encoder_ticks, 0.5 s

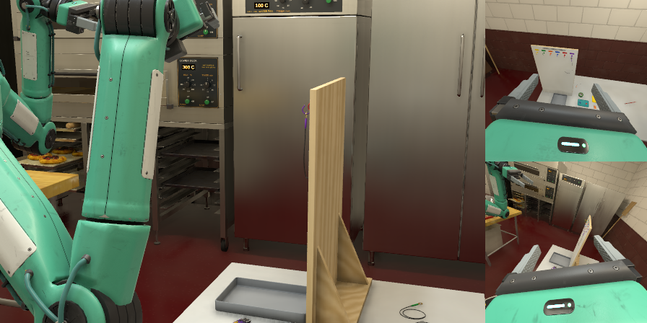R joints 33 37 19 135 -78 82 -29, 434 -235 717, 44 89 -15, 84 -34 42, 110. L joints 29 53 40 139 -89 94 8, 404 371 744, 84 -45 -29, -50 -85 -14, 110. Torso joints 890. Camera 226 -1181 725, 31 93 -21, 95 -31 -1
2424,2466,2268,3581,1156,2977,1722,110,2375,2645,2508,3633,1033,3118,2136,110,890

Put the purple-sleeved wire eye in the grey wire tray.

2425,2466,2267,3579,1156,2977,1722,110,2366,2626,2436,3637,973,3074,2130,99,890
